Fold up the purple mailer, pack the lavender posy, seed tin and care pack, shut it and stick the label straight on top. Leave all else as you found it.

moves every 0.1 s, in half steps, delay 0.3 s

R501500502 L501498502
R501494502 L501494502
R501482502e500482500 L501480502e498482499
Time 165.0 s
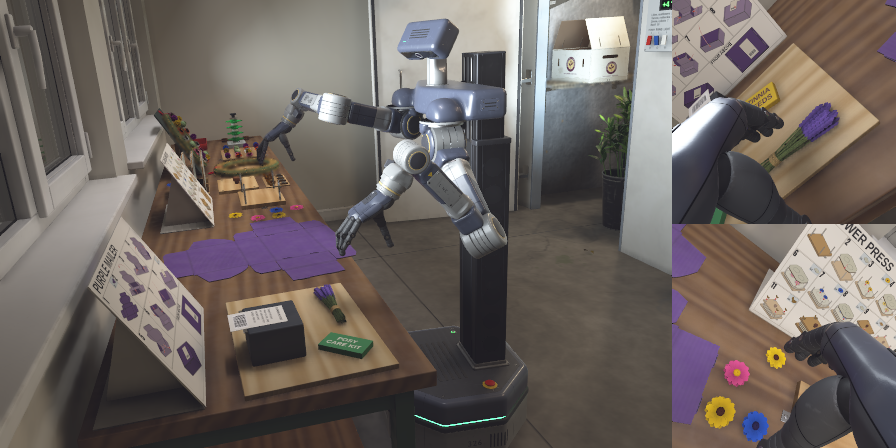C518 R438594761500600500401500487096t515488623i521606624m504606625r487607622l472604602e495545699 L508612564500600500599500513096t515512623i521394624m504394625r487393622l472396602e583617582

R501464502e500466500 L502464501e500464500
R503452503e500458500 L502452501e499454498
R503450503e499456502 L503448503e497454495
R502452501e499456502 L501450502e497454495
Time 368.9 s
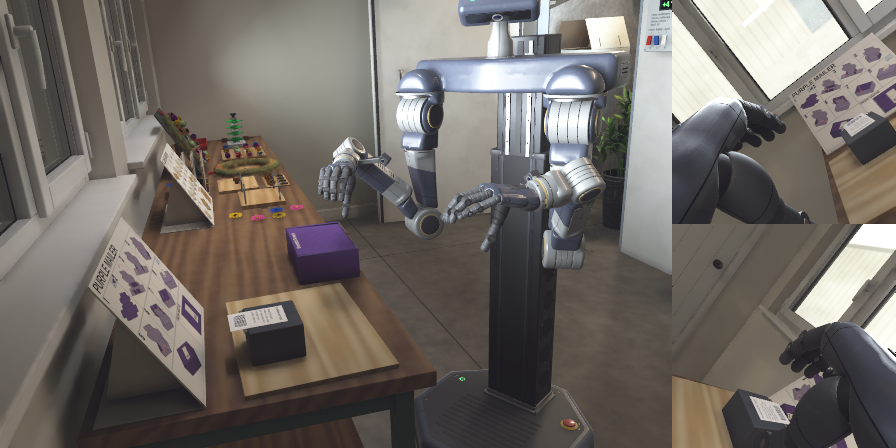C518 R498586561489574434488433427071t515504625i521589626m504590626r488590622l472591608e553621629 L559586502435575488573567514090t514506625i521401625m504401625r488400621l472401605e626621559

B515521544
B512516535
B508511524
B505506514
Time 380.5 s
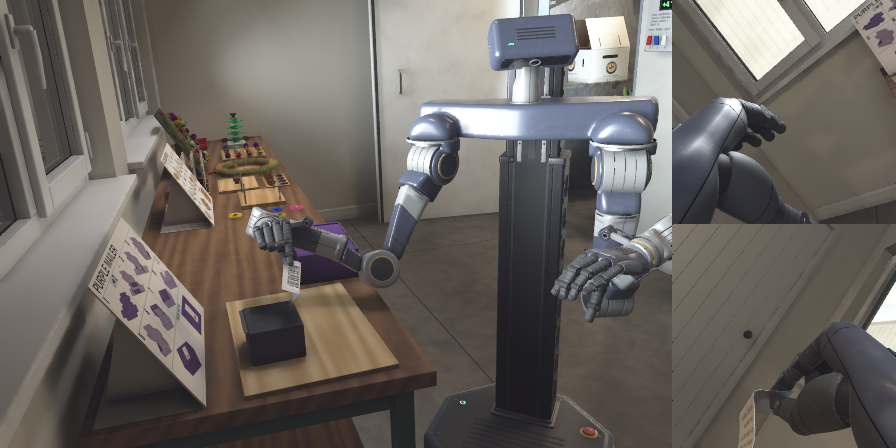C518 R470599513524554419516416449000t514541623i517551625m506545563r490543556l478542551e516628565 L595611472440575471567567533090t514506625i521401625m504401625r488400621l472401605e645646545

R599498486498480499500
R599500486498480499500
R600502484498480499500
R600504484499482498500
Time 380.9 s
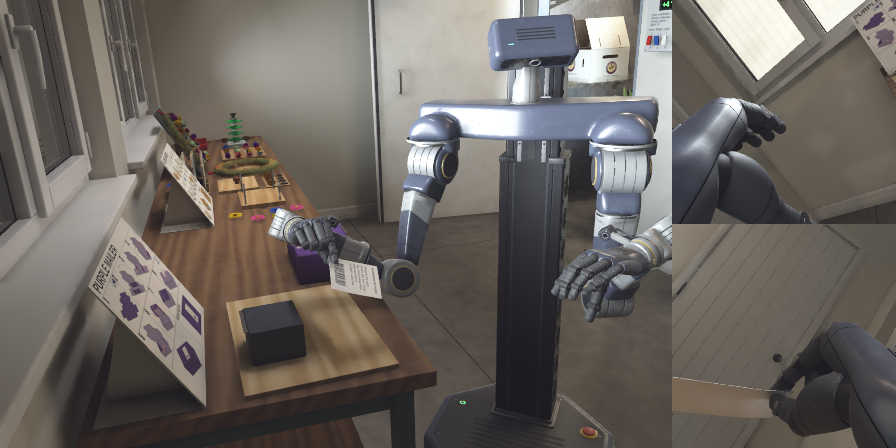C518 R493598509536552423522415453000t514541623i517551625m506545563r490543556l478542551e527635566 L595611472440575470567567533090t514506625i521401625m504401625r488400621l472401605e645646545

R600504484499482498500
R599504486498480499500
R599504486498480499500
R591504486498482499500
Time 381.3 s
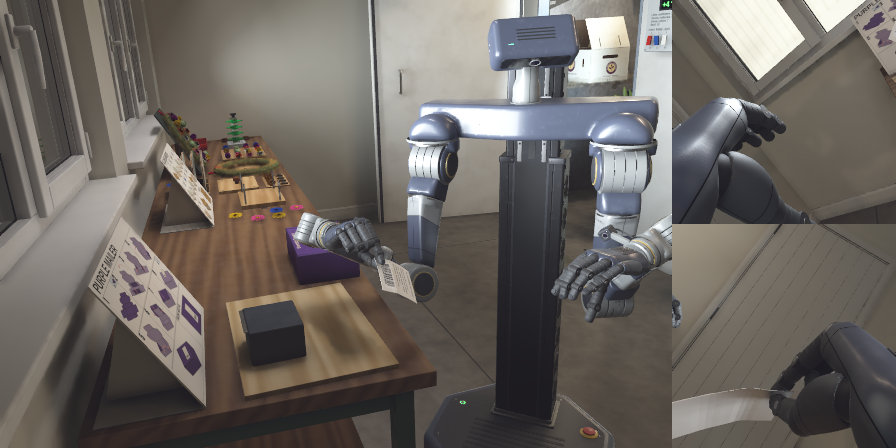C518 R515599505547551428528414457000t514541623i517551625m506545563r490543556l478542551e538640569 L596611472440575470567567533090t514506625i521401625m504401625r488400621l472401605e645646545

R557502491
hold
hold
hold
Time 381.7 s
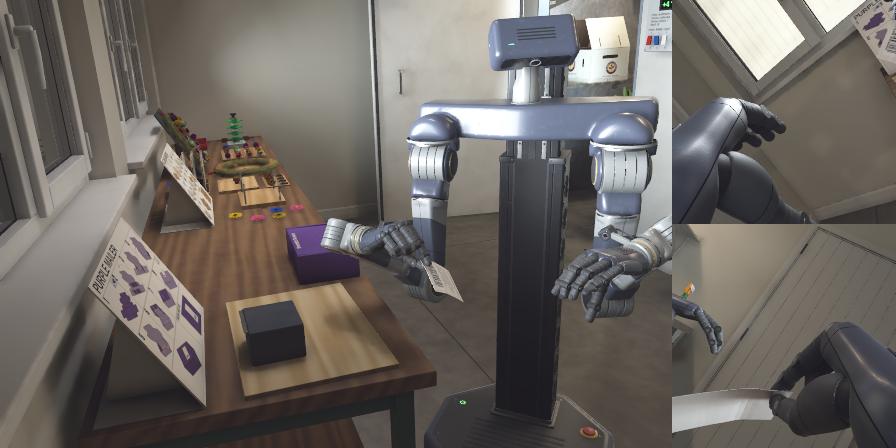C518 R536600502557551435533414462000t514541623i517551625m506545563r490543556l478542551e546643574 L596611472440575470567567533090t514506625i521401625m504401625r488400621l472401605e645646545

Rt506511496
hold
hold
hold
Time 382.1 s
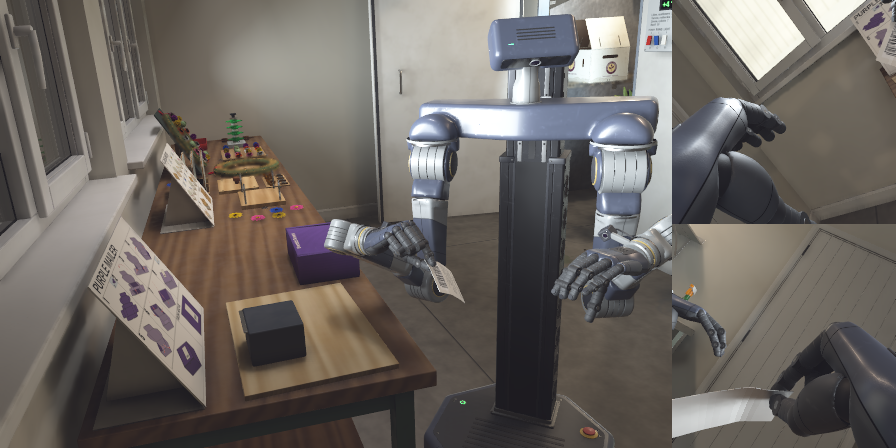C518 R536600502557550435533414462000t514541623i517551625m506545563r490543556l478542551e547643575 L596611472440575471567567533090t514506625i521401625m504401625r488400621l472401605e645646545

hold
R499496502 L500496500
R499484502e501484496 L500484500e500484500
R500468500e502466499 L501468502e501466502
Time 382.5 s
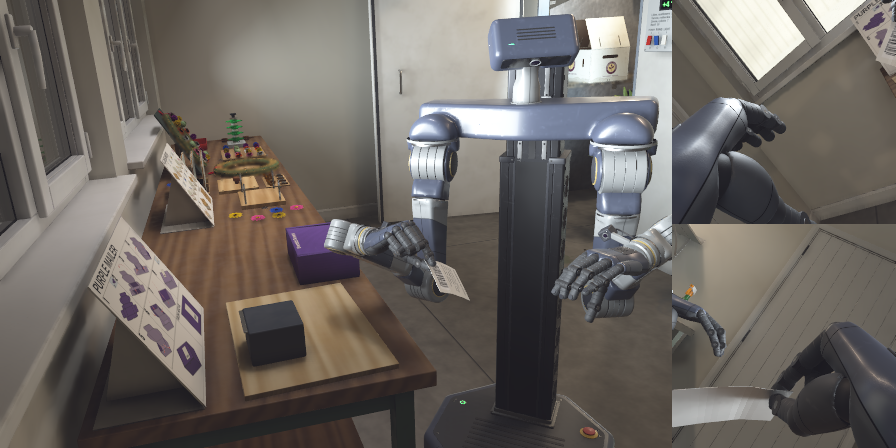C518 R536600502557550435533414462000t515541623i517551625m506545563r490543556l478542551e547643575 L596611472440575470567567533090t514506625i521401625m504401625r488400621l472401605e645646545

R502456501e499456498 L501454502e500458500
R501448502e495456495 L501448502e497458489
R501450502e495458495 L499450502e497460489
R499458502e499460498 L500458500e499460496
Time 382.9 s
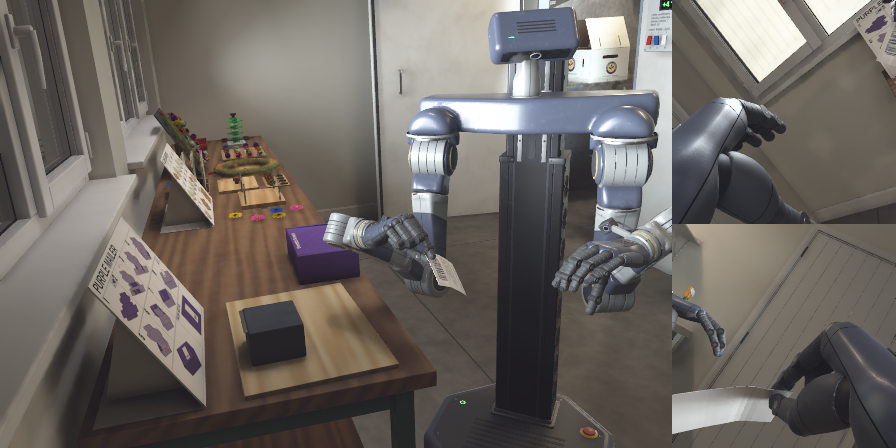C518 R536595502557550435533414462000t515541623i517551625m506545563r490543556l478542551e547640575 L596606472440575470567567533090t514506625i521401625m504401625r488400621l472401605e645643545

R501460502e500460500 L501460502e500460500
R501460502e500460500 L501460502e499460502
R501460502e500460500 L501460502e499460502
R501464502e501460502 L501464502e501460504
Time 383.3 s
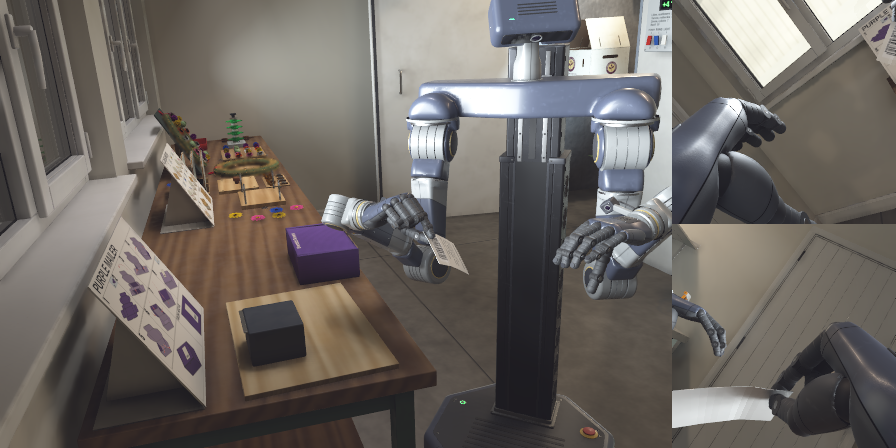C518 R536585502557550435533414462000t515541623i517551625m506545563r490543556l478542551e546630574 L595596472440575470567567533090t514506625i521401625m504401625r488400621l472401605e645634543

R501474502e504464507 L501474502e504460514
Re503480505 Le503478511
hold
hold
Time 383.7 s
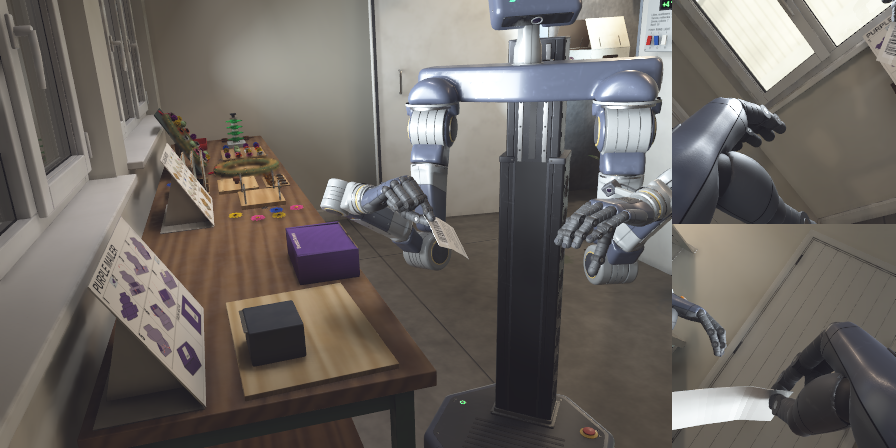C518 R536576502557550435533414462000t515541623i517551625m506545563r490543556l478542551e547620575 L596587472440575471567567533090t514506625i521401625m504401625r488400621l472401605e645623545

R500496500 L500496500
Rt507511496
hold
B500501496
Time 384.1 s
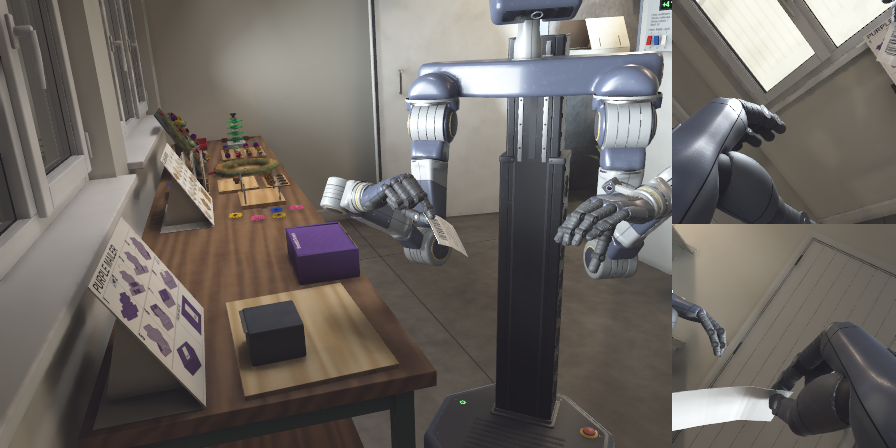C518 R536576502557550435533414462000t515541623i517551625m506545563r490543556l478542551e547619575 L596587472440575471567567533090t514506625i521401625m504401625r488400621l472401605e645622545

B500502490
B500504482
B501505475
B501507467
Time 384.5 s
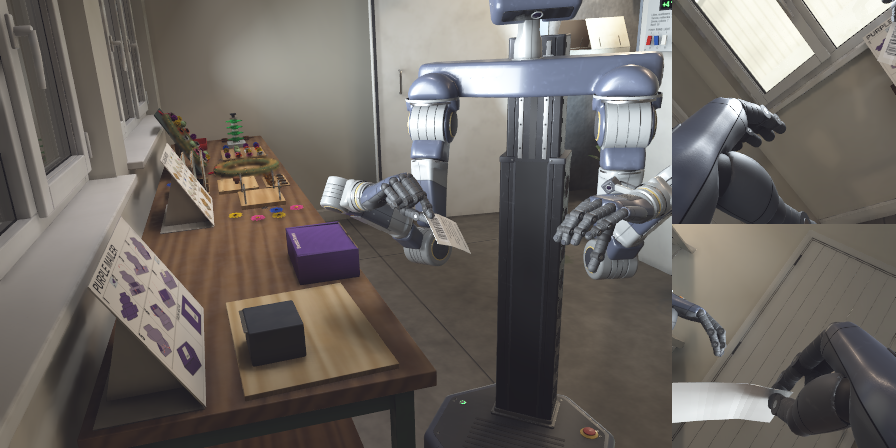C518 R536576502556550435533414462000t516541623i517551625m506545563r490543556l478542551e547619575 L595587472440575471567567532090t514506625i521401625m504401625r488400621l472401605e645622545

B501508461
B501510455
B501511449
B501512443
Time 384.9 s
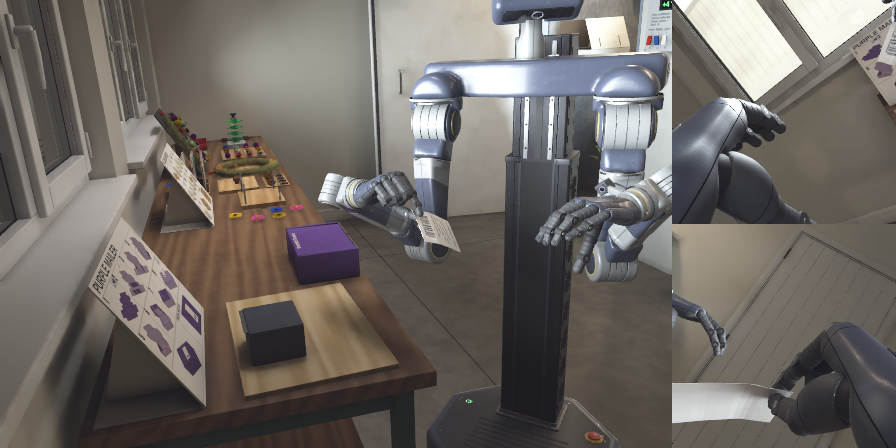C518 R531576508551550430529414459000t516541623i517551625m506545563r490543556l478542551e548619578 L587587472438575476570567527090t514506625i521401625m504401625r488400621l472401605e643622541

B502513438
B502514433
B502515429
B503515426
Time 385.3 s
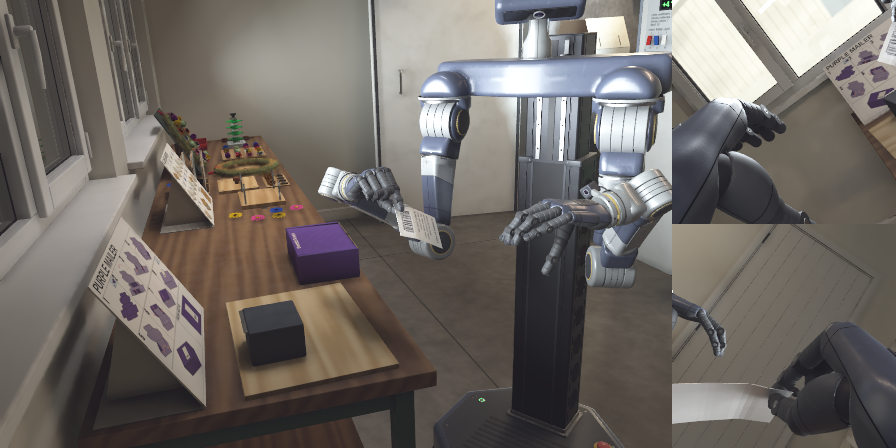C518 R522576521537550422521414454000t516541623i517551625m506545563r490543556l478542551e552619587 L570587475434575488573567513090t514506625i521401625m504401625r488400621l472401605e638622531

B503516423
B502517421
B502517419
B503517418
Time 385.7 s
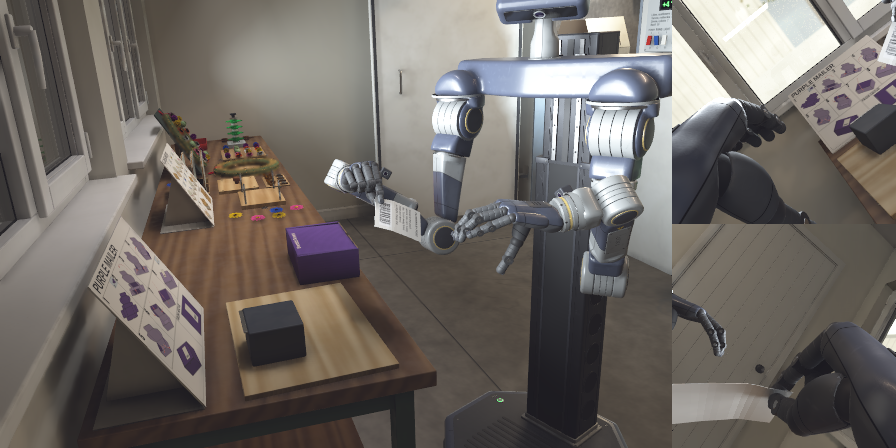C518 R515576536520550416512414451000t516541623i517551625m506545563r490543556l478542551e557619594 L553587481433575502575567498090t514506625i521401625m504401625r488400621l472401605e632622524

B503517418
B503517419
B503517420
B502517421
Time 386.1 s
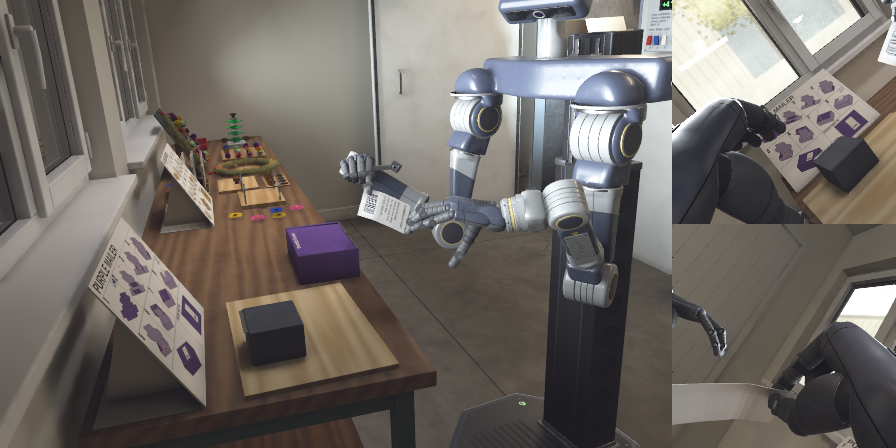C518 R511576556499550414499414450000t516541623i517551625m506545563r490543556l478542551e566619602 L535587494436575518572567480090t514506625i521401625m504401625r488400621l472401605e622622516

B502516423
B502515427
B502514431
B502514435
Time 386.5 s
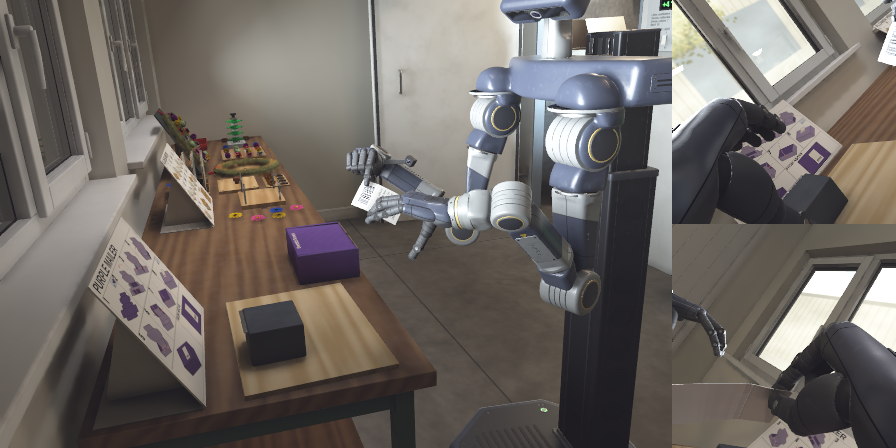C518 R511576577478550417487414451000t516541623i517551625m506545563r490543556l478542551e577619608 L519587510442575533565567463090t514506625i521401625m504401625r488400621l472401605e609622510

B502513439
B502512444
B501510450
B501509456
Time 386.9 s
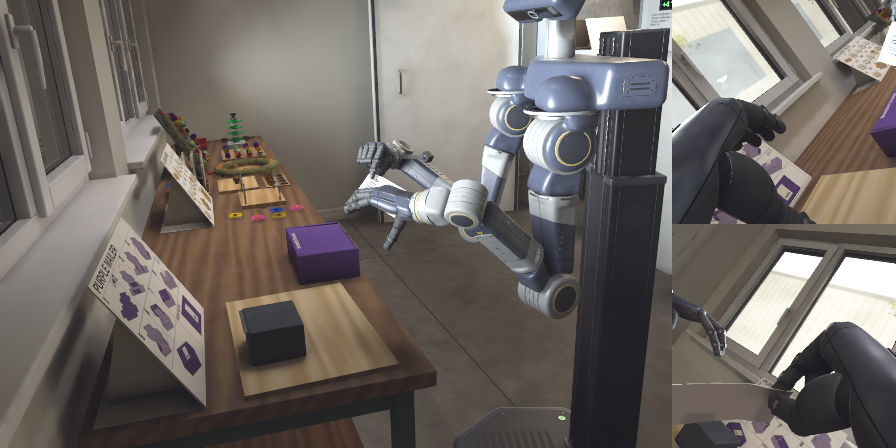C518 R516576594461550423477414455000t516541623i517551625m506545563r490543556l478542551e587619610 L510587527451575545555567450090t514506625i521401625m504401625r488400621l472401605e598622508

B501508463
B501507470
B500505477
B500503484
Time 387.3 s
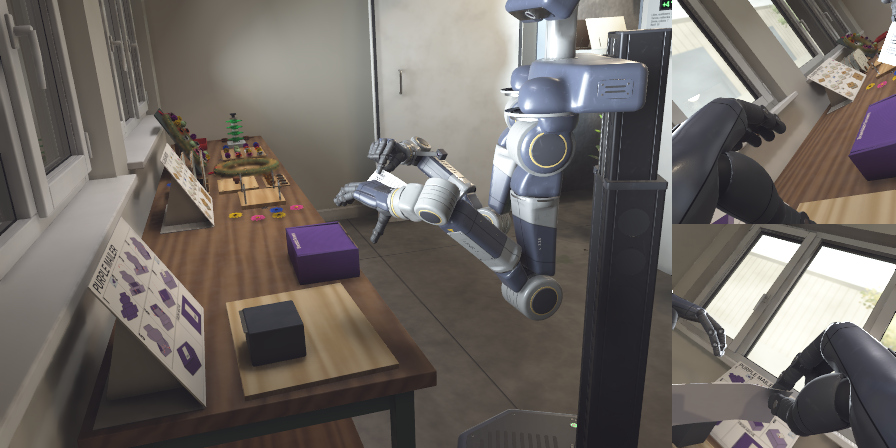C518 R522576605450550430471414459000t516541623i517551625m506545563r490543556l478542551e595619611 L506587540458575552547567442090t514506625i521401625m504401625r488400621l472401605e589622508

B500502491
hold
hold
hold
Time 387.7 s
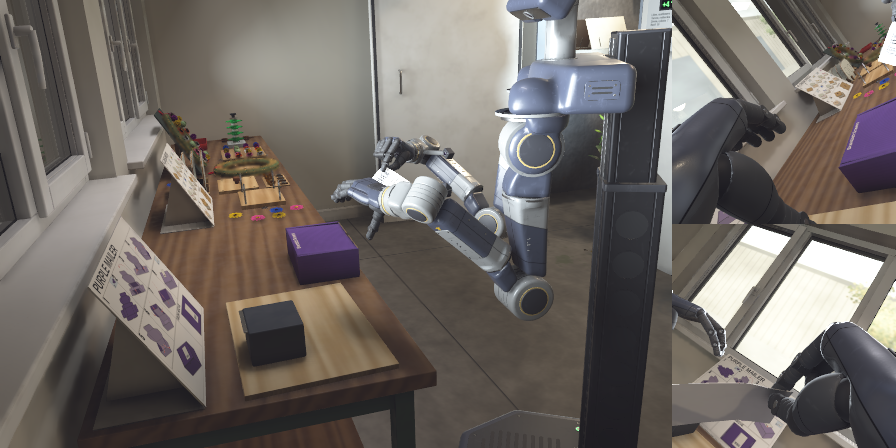C518 R525576609445550433468414461000t516541623i517551625m506545563r490543556l478542551e598619610 L505587545461575554543567439090t514506625i521401625m504401625r488400621l472401605e585622509

hold
R495498505507512491500 L488498513494504498500t501498500i500503500m500504500r500505500l500503501
R485498508511524482500 L472498527487506494500t501490500i500512500m500512500r500513500l500510504
R481498509514528481500 L466498534485508494500t500489500i500512500m500512500r500513500l500511503
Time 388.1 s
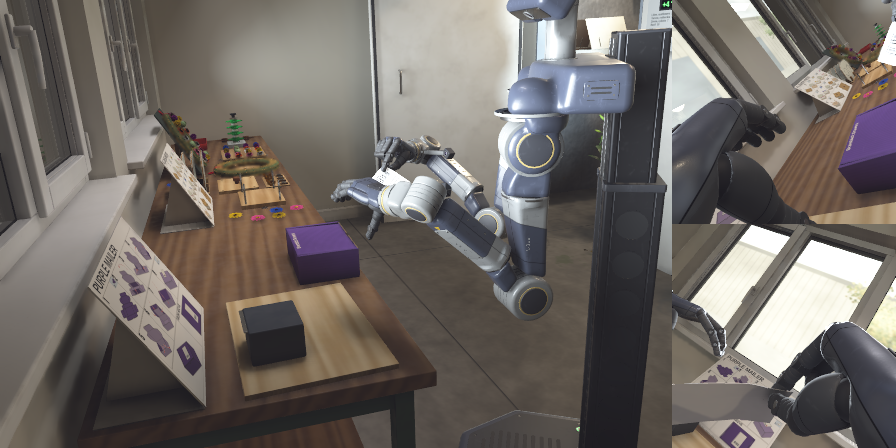C518 R525576609445550433468414461000t516541623i517551625m506545563r490543556l478542551e598619610 L505587546461575554543567439090t514506625i521401625m504401625r488400621l472401605e585622509

R481498509514528481500 L468496535485508494500t500490499i500510500m500506500r500506500
R483496510514528481500 L468496535485508494500t500498499m500505500r500504500
R483496508514528481500 L468496533485508494500t500497500l499498499
R481498507514530481500 L468498533485506494500t500497500i500501500m500502500
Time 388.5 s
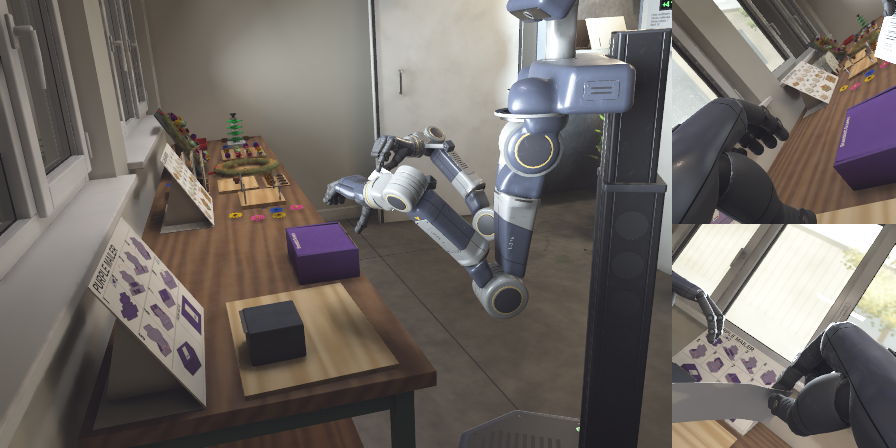C518 R521577612442562447451422461000t516541623i517551625m506545563r490543556l478542551e598619611 L499587552467581549543559432069t515496625i521412625m504412625r488413621l473414610e574621510

R479498509514530481500 L468498533487506494500t500491500i500504500m500502500
R478500511511530482500 L468498533487508494500t500498500i500501500m500501500l499496498
R478502511511532484500 L468496533485508496500i500499500
R478504513508534486500 L468496533485508496500i500498500
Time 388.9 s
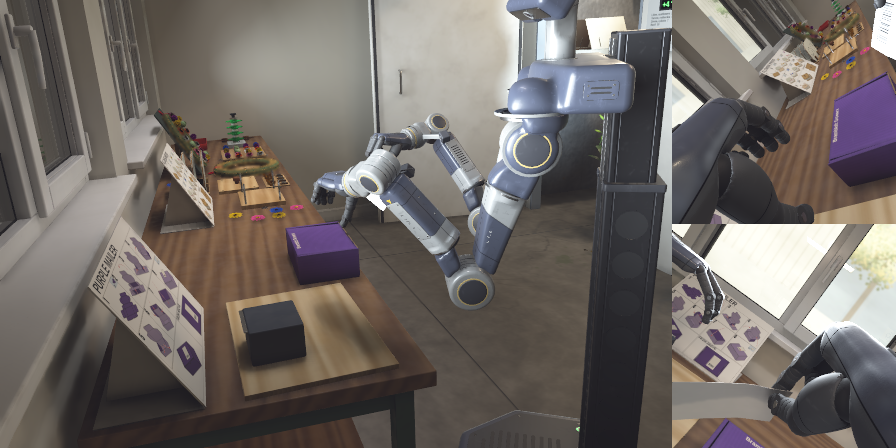C518 R517577614443575467432434467000t516541623i517551625m506545563r490543556l478542551e594618611 L491587559474587541541549423061t515492624i521416626m504415625r488415621l473417611e559617514

R478504513506534487500 L468498535487508494500
R478506513505534491500 L468498535487506494500
R475508514504536493500 L468498533485506494500
R475510514502538494500 L470496533485508494500
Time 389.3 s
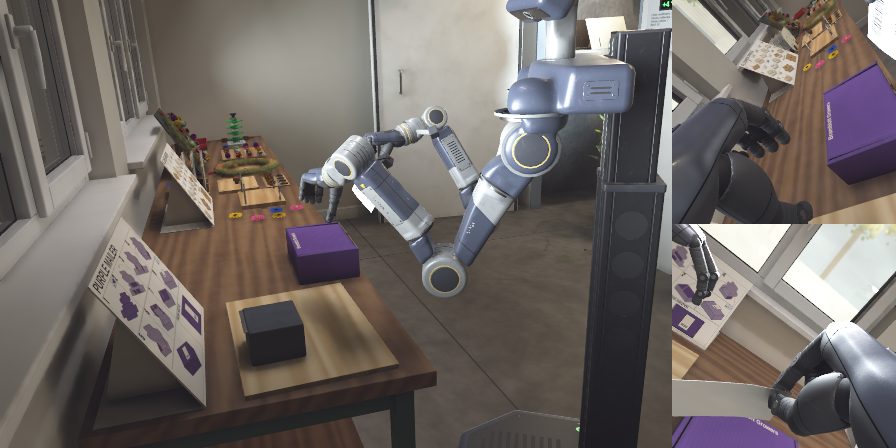C518 R511578618448585488417447484000t516541623i517551625m506545563r490543556l478542551e589616611 L483587567481593531538536415059t515490624i521416626m504416625r488415621l473416611e545609518

R475510514501538496500 L468496533487508494500
R475512514502536499500 L468498535487508496500
R475512514504536501500 L468498535487508496500
R477514514503538503500 L468498535487508494500
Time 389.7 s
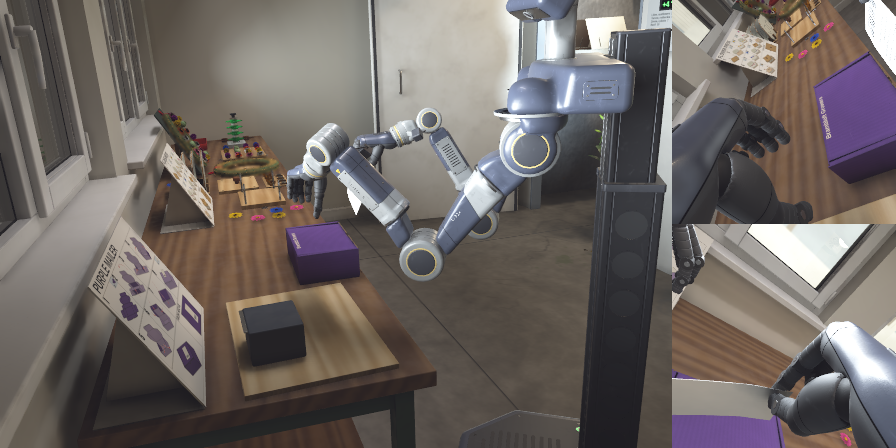C518 R505580621450587502413450504000t516541623i517551625m506545563r490543556l478542551e589615609 L477587573487597523535526410059t515490624i521416626m504416625r488415621l473416611e537603521

R477516514505538505500 L468498533485506494500
R477516514510536509500 L469500535485506494500
R478516513511534511500 L469500537487508494500
R480518513513532514500 L470502539487508496500
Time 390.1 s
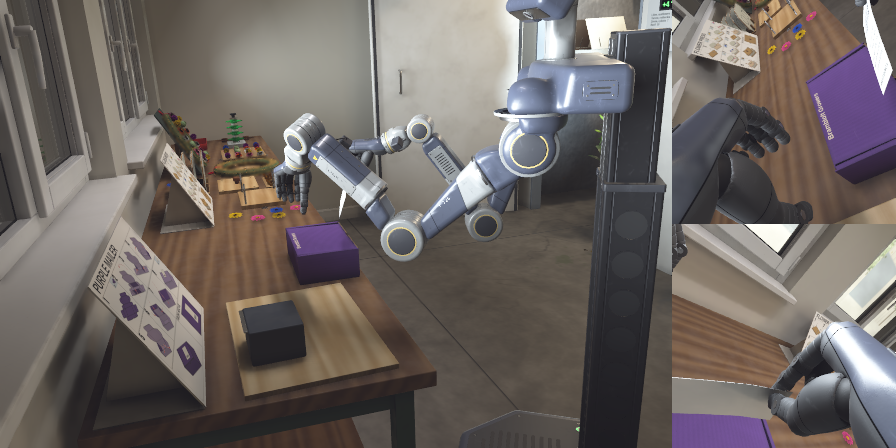C518 R500583625452586517418449527000t516541623i517551625m506545563r490543556l478542551e589616605 L469587581493599513530514406059t515490624i521416626m504416625r488415621l473416611e529594525

R480518511512532516500 L473504538487506496500
R480518511514532516500 L482510541488506497500
R478516511514532516500 L493518542492504498500
R478516511514530516500 L496522545494504498500
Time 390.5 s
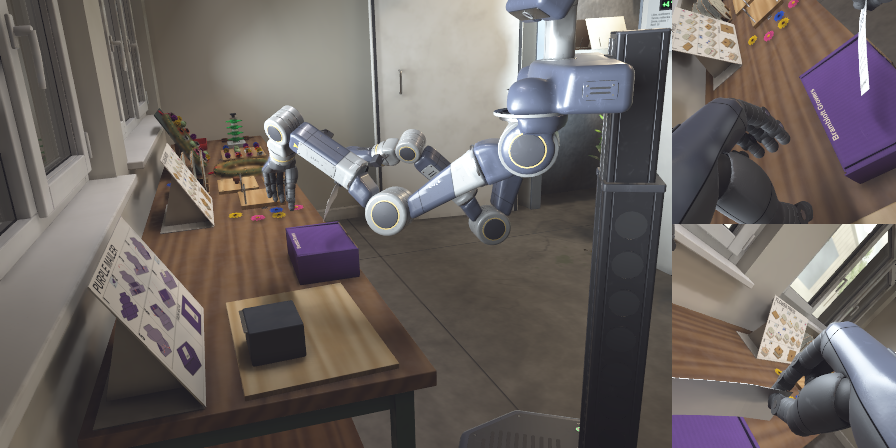C518 R494587629452580536432440542000t516541623i517551625m506545563r490543556l478542551e593617603 L462588589498600501525502403059t515490624i521416626m504416625r488415621l473416611e522581530

R478516511514530516500 L498522545494504498500
R480520513512532516500 L507526541496502499500
R480524511512530516500 L516530538
R483542508513524514500 L519530534500500500500
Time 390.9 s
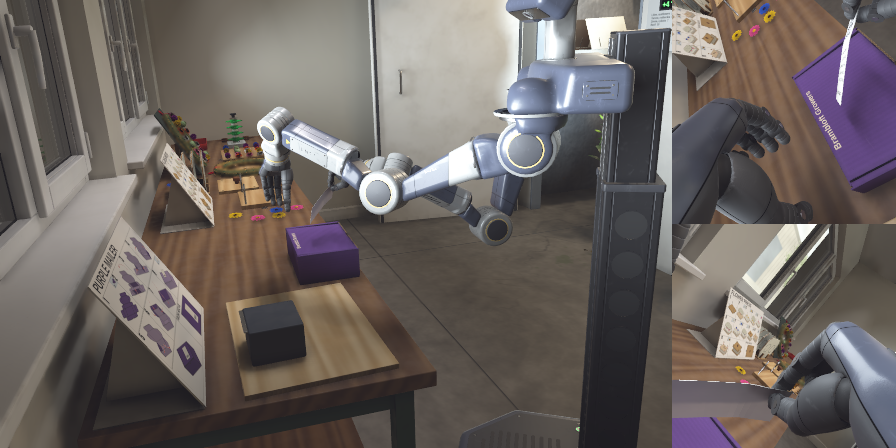C518 R488591632454568558453427549000t516541623i517551625m506545563r490543556l478542551e592617601 L460593600501600494520494402059t515490624i521416626m504416625r488415621l473416611e521570538

R489558503509518511500 L519530534
R505562491504512507500 L522534531
R517556478499504502500 L528536526
R523550471 L529536523
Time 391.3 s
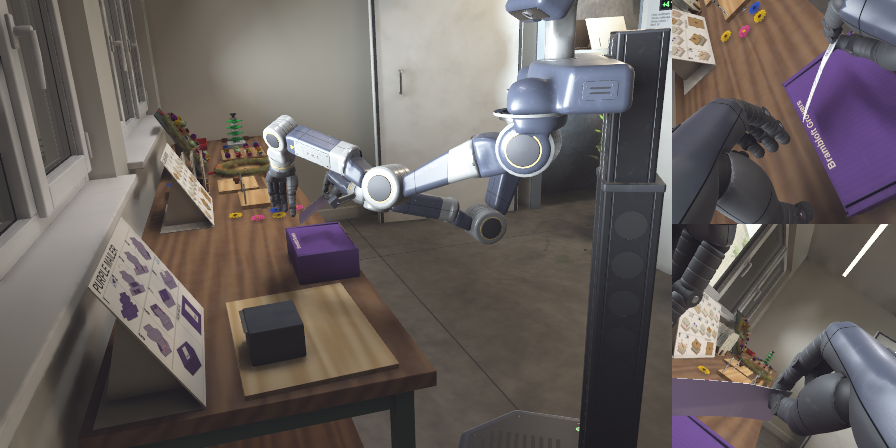C518 R485599635460559570469419550000t516541623i517551625m506545563r490543556l478542551e588615600 L463599607502600493520493402059t515490624i521416626m504416625r488415621l473416611e522570541

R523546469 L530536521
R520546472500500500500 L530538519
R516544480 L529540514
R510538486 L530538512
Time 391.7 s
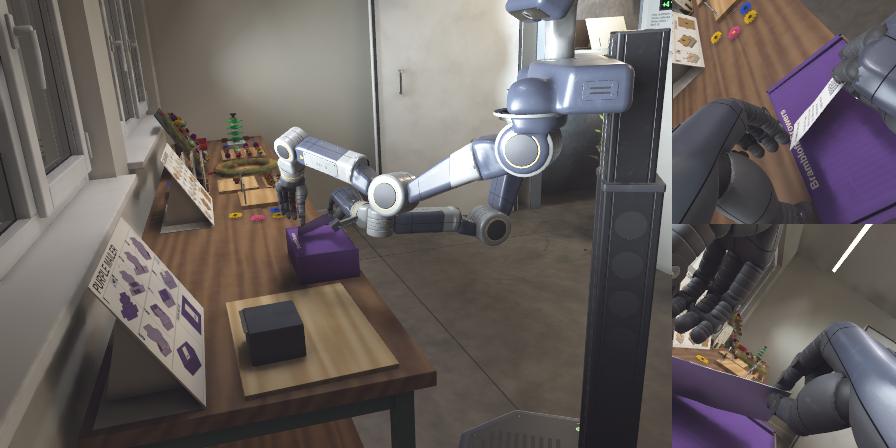C518 R488611630461557572472418550000t517541623i517551625m506545563r490543556l478542551e591616600 L468607613502600493520493402059t515490624i521416626m504416625r488415621l473416611e526575543

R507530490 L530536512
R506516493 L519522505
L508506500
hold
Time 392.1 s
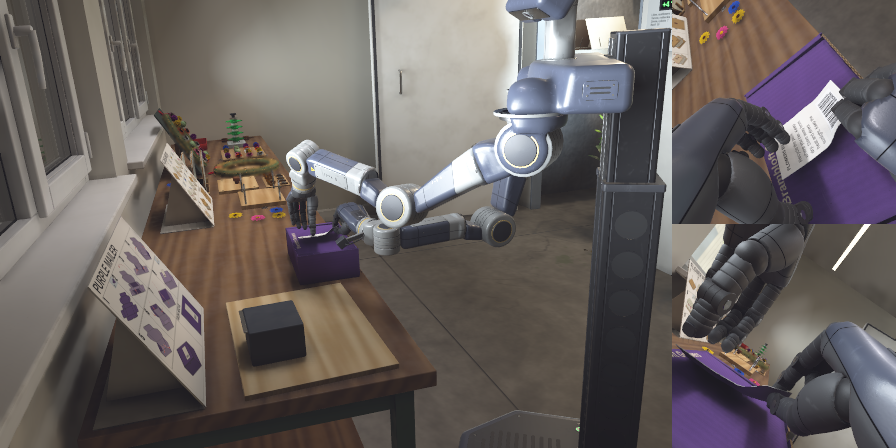C518 R491620626461557572472418550000t517541623i517551625m506545563r490543556l478542551e594617599 L474616616501600493520493402059t515490624i521416626m504416625r488415621l473416611e530583543

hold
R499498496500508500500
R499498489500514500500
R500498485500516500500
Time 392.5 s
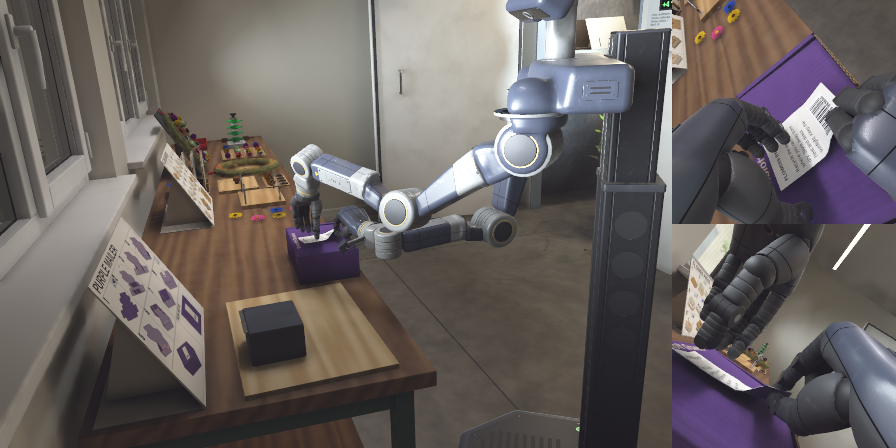C518 R491622625461557572472418550000t517541623i517551625m506545563r490543556l478542551e594617599 L476618617501600493520493402059t515490624i521416626m504416625r488415621l473416611e531585543

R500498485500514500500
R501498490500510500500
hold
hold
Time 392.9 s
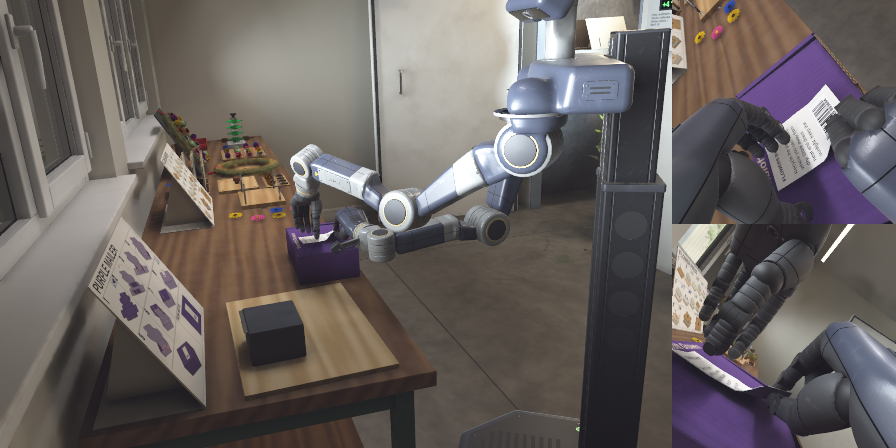C518 R491622623469557576478418553000t517541623i517551625m506545563r490543556l478542551e588614596 L476618617502600493520493402059t515490624i521416626m504416625r488415621l473416611e531585543

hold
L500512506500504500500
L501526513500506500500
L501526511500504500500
